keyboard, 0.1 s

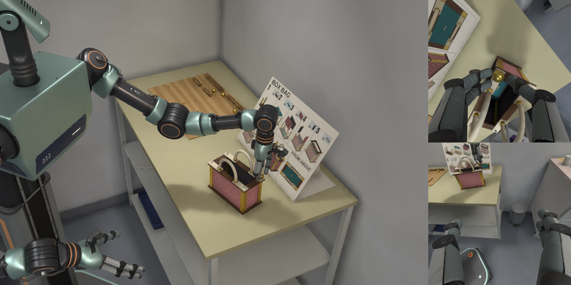R -225 1035 823, 74 50 45, 52 0 -85, 126, tips 0 -75 146, 12 74 147, -12 74 147. L 175 1108 1226, -1 100 0, -43 0 -90, 25, tips 0 21 145, 12 -21 146, -12 -21 146. Base. Camera 1251, 1 62 78, 100 -1 0

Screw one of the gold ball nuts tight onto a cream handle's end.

L> f1 q11
